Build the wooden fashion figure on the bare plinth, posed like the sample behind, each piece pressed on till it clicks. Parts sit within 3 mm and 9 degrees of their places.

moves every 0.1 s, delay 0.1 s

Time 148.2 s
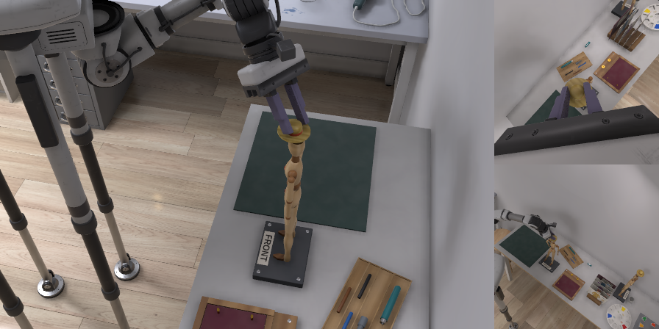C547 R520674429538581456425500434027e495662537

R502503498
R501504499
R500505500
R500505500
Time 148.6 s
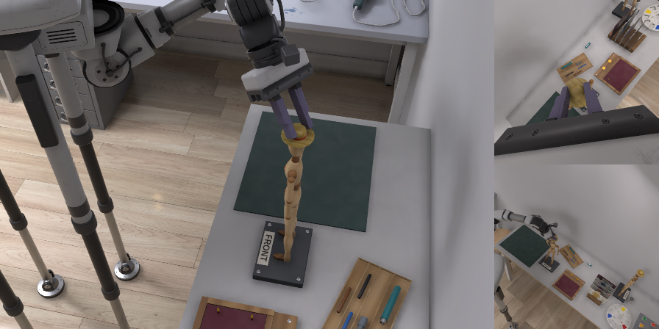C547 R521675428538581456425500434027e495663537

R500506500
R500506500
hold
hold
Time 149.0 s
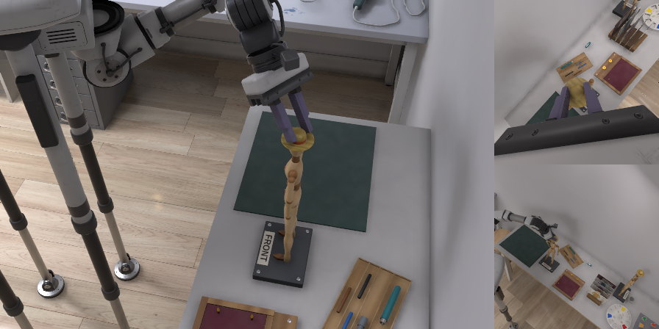C547 R521677428539581456425500434027e495663537

hold
R500504500
R500506500
R500507500
R501508500
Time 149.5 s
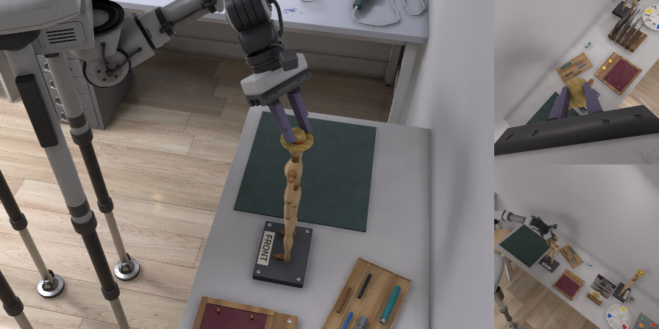C547 R520677428539581455425500434027e495664538

hold
hold
R501505500
R501502500
R502500500
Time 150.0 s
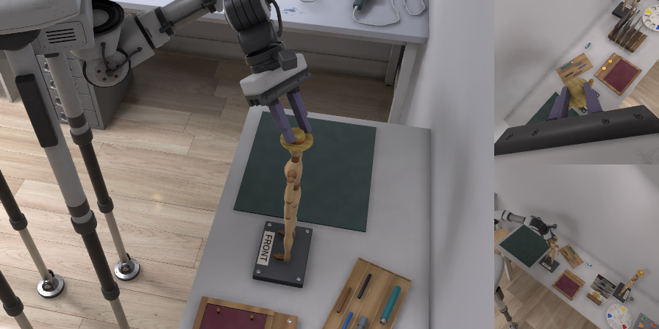C547 R520677428539581455425500434027e495664538

R501499500
hold
hold
R500499500500500500520
hold
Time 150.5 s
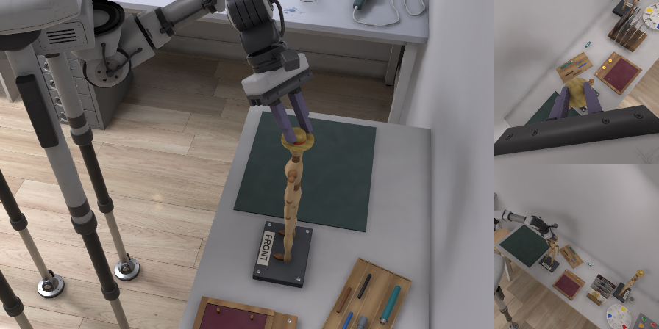C547 R521677428538581456425500434027e495663537

hold
hold
hold
R500500500
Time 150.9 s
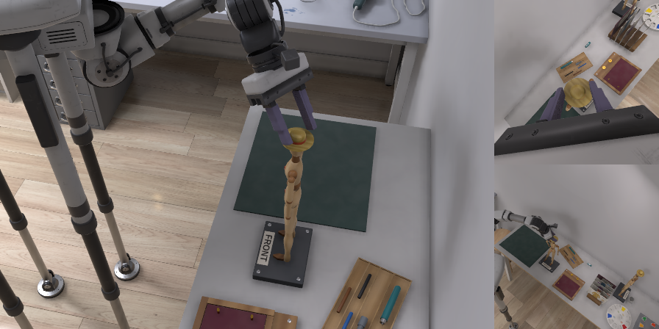C547 R521677428538581456425500434047e495663537

hold
hold
R498496503
R495490506
R489479512
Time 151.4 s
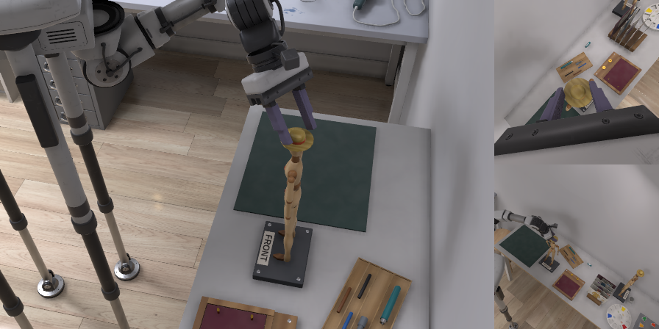C547 R520676429538581456425500434047e495662538

R485469517e492489508
R482463521e491487508
R483463521e490486508
R487471516
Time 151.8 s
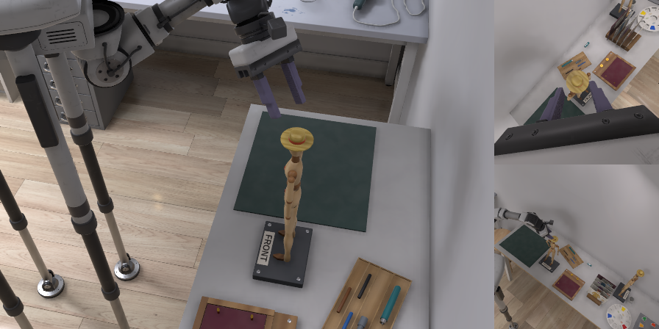C547 R514663436538581456425500434047e491657542

R491481511
R495490506
R498495503
hold
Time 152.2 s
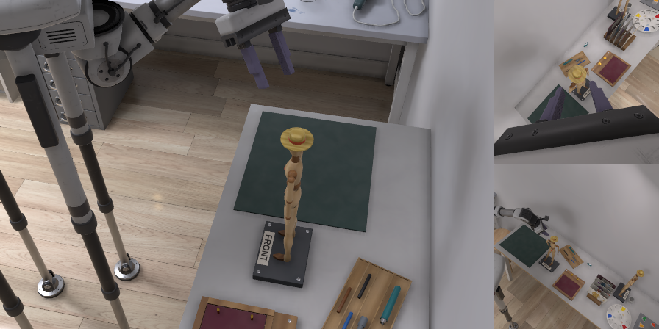C547 R510655440538581456425500434047e489655543

hold
hold
hold
hold
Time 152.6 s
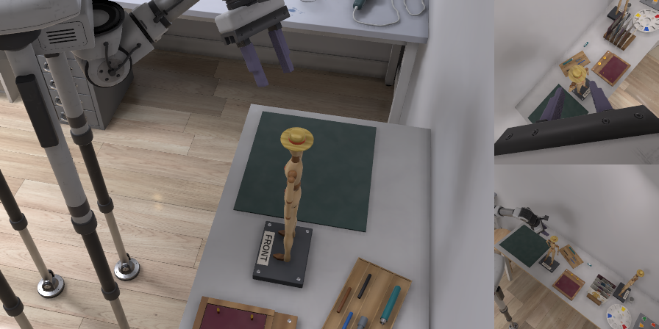C547 R510655440538581456425500434047e489654543

hold
hold
hold
hold
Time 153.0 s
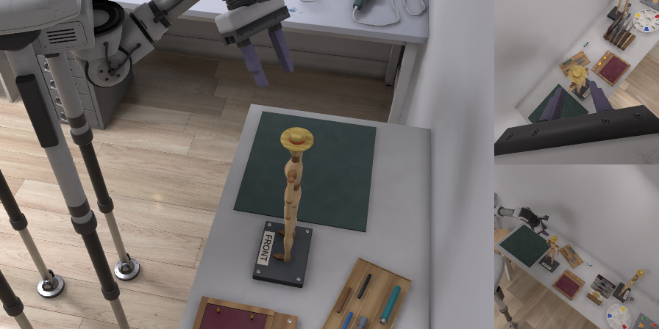C547 R510655440538581456425500434047e489654543

hold
hold
hold
hold
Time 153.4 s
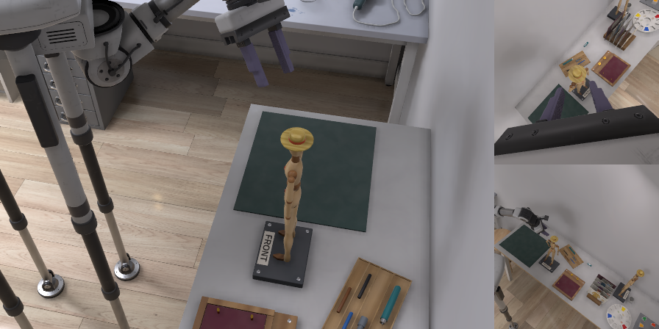C547 R510655440538581456425500434047e489654543

done
